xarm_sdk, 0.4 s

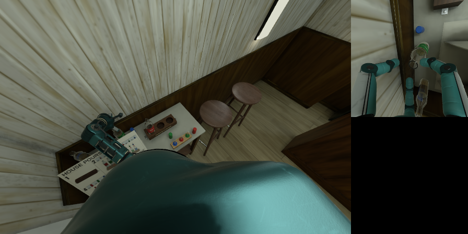R 574 205 1043, 34 6 -94, -87 40 -29, 54, tips 0 -35 152, 31 18 153, -31 18 153. Base. Camera 92 -28 1715, 47 -22 -85, -41 -91 0
arm.set_servo_cartesian([573.6, 204.9, 1042.9, -162.7, 10.8, -111.1])
arm.set_gripper_position(309)
arm.move_thumb(0.0, -34.7, 152.4)
arm.move_index(30.7, 17.7, 152.6)
arm.move_middle(-30.6, 17.7, 152.8)
base.move(0.0, 0.0, 0.0)

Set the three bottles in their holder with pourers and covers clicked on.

arm.set_servo_cartesian([572.9, 206.8, 1005.5, -162.6, 10.9, -111.1])
arm.set_gripper_position(227)
arm.move_thumb(0.0, -29.0, 152.6)
arm.move_index(24.9, 14.4, 152.5)
arm.move_middle(-23.6, 13.7, 152.6)
